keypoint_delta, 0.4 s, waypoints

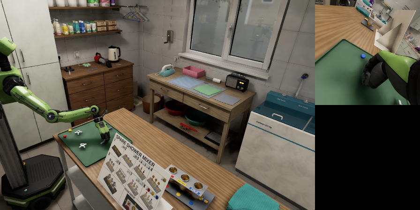R -339 919 1180, 0 100 0, 60 0 -80, 20, tips 15 28 124, 24 61 125, 7 65 125, -10 44 55. Base. Camera 1775, 2 47 88, 100 -3 0

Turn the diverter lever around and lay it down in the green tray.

R500501500496500506504500494t500496501i500505500m500505501r500500500 B500500500
